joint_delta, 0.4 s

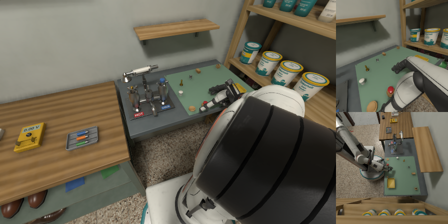R joints 56 -14 139 61 48 -59, 463 -230 912, 50 46 -73, 67 -74 -1, 136, tips 21 -16 175, 33 148 177, 9 148 178, -14 57 94, -30 55 85. Torso joints 352. Base. Head -17 49. Camera 15 132 1416, 63 -20 -75, -30 -96 0

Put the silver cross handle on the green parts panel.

R456459461409485643476t500517501i500483501m500484500r500500500l500500500 B500500500
